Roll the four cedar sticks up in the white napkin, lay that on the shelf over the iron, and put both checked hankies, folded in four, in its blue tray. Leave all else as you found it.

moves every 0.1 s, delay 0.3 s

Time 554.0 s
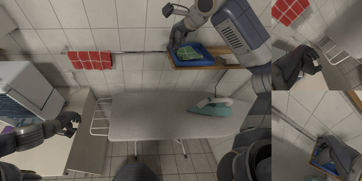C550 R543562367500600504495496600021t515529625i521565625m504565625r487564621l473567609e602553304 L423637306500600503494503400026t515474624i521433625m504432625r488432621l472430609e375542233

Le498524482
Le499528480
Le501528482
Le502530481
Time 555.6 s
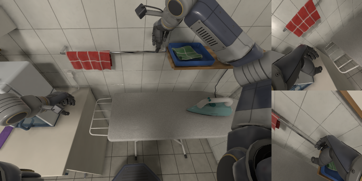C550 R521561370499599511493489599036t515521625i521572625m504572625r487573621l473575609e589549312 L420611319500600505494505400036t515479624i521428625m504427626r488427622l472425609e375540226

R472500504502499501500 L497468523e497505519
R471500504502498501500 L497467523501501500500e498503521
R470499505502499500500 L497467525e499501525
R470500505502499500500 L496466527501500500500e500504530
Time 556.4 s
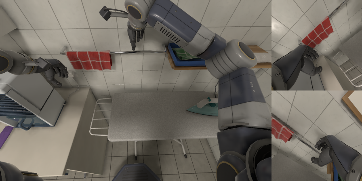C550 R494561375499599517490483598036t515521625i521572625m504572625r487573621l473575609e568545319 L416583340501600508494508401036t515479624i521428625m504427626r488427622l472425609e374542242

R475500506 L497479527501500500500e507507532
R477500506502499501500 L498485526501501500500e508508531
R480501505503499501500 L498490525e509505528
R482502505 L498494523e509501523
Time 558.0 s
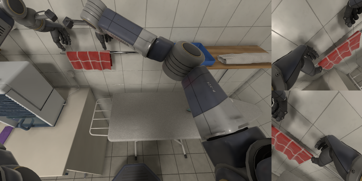C550 R458568387497597525485475596036t515521625i521572625m504572625r487573621l473575609e535547319 L410568384501600510492510401036t515479624i521428625m504427626r488427622l472425609e388547282

hold
hold
hold
hold
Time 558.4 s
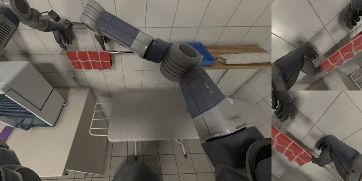C550 R457569389496597526485474595036t515521625i521572625m504572625r487573621l473575609e533547318 L410569387500600510492510401036t515479624i521428625m504427626r488427622l472425609e389547284

L502499498
hold
L501498498
hold
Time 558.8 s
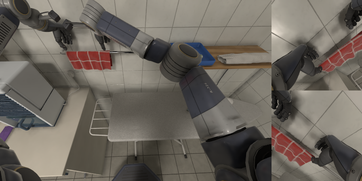C550 R457569389496597526485474595036t515521625i521572625m504572625r487573621l473575609e533547318 L410569387500600510492510401036t515479624i521428625m504427626r488427622l472425609e389547284

hold
R501504500 L501504500
R501508501498500500500 L501509501499500500500
R502510502 L501510501498500500500
R502509502498500500500 L501509501
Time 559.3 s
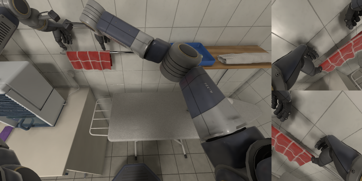C550 R457569389496597526485474595036t515521625i521572625m504572625r487573621l473575609e533547318 L409569387500599510492510401036t515479624i521428625m504427626r488427622l472425609e389547284

R502509501498500500500 L502509501499500500500
R501508499498500500500 L502508500499500500500
R501507499 L501507499499500501500
R501506499499500500500 L501506499
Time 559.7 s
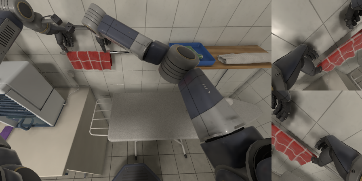C550 R457573390497597523485477596036t515521625i521572625m504572625r487573621l473575609e532549318 L409573388501600508492508401036t515479624i521428625m504427626r488427622l472425609e390549285

R502506499 L501506499499499500500
R502507499 L501507499
R502507499 L502506499
R502506499499500500500 L502505499
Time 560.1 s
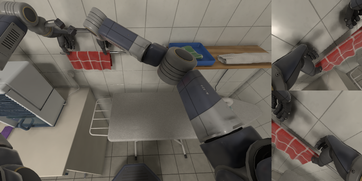C550 R457577390497598520485479597036t515521625i521572625m504572625r487573621l473575609e532551318 L409577388500600507492507401036t515479624i521428625m504427626r488427622l472425609e390551286

R501505498 L501505499500499500500
R501504498 L501504499
hold
R502500499
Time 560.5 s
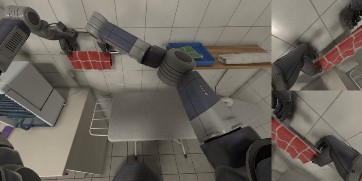C550 R457580390497598520485480597036t515521625i521572625m504572625r487573621l473575609e532553318 L409580389500600506493506400036t515479624i521428625m504427626r488427622l472425609e390552286

L502499498
Le501496501
hold
hold
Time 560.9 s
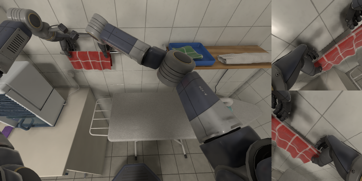C550 R457582390497598519485480597036t515521625i521572625m504572625r487573621l473575609e532553318 L409581389500600506494506400036t515479624i521428625m504427626r488427622l472425609e390553286

L501500499499500500500
hold
R502499498
hold
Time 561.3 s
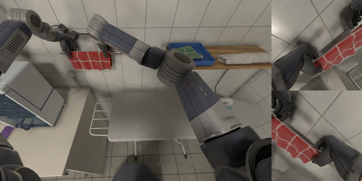C550 R457582390497598519485480597036t515521625i521572625m504572625r487573621l473575609e532553318 L409582389500600505494505400036t515479624i521428625m504427626r488427622l472425609e390552286

hold
Rt500506500i500497500m500496500r500496500l500496500 Lt500495500i500504500m500505500r500504500l500503500
Rt500507500i500496500r500495500 Lt500494500i500505500r500505500l500504500
Rt500507500i500496500m500495500l500495500 Li500505500m500506500r500505500l500504500
Rt500506500i500496500m500495500r500495500l500495500 Lt500495500i500505500m500506500r500505500l500505500
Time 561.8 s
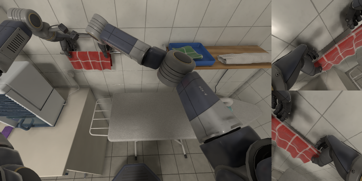C550 R457582390497598519485480597036t515521625i521572625m504572625r487573621l473575609e532553318 L409582389500600505494505400036t515479624i521428625m504427626r488427622l472425609e390552286

Rt500505500i500496500m500495500r500495500l500495500 Lt500496500i500505500m500506500r500505500l500505500
Rt500504500i500496500m500495500r500495500l500495500 Lt500496500i500505500m500506500r500505500l500505500
Rt500505500i500496500m500495500r500495500l500495500 Lt500496500i500505500m500506500r500505500l500506500
Rt500505499i500496500m500495500r500495500l500495500 Lt500495500i500505500m500506500r500505500l500506500
